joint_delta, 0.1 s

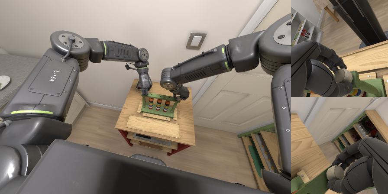R joints 115 6 -136 102 92 -79 155, 486 -103 1008, 0 0 -100, 36 -93 0, 21, tips 12 23 104, 20 56 106, 5 56 105, -9 36 47, -18 35 43. L joints 100 22 -123 73 145 -80 -119, 486 104 1007, 0 -1 -100, 88 48 -1, 21, tips 14 -21 104, 20 -55 105, 5 -55 104, -9 -36 47, -18 -35 42. Torso joints 808. Base. Head 12 54. Camera 127 17 1468, 57 12 -81, 21 -98 0

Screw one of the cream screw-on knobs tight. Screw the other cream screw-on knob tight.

R502488496479536497509485t504514496i498490497m500493498r500500500l500500500 L527473450492535499456485t498486496i499505499m501504499r500500500l500500500 B500500500
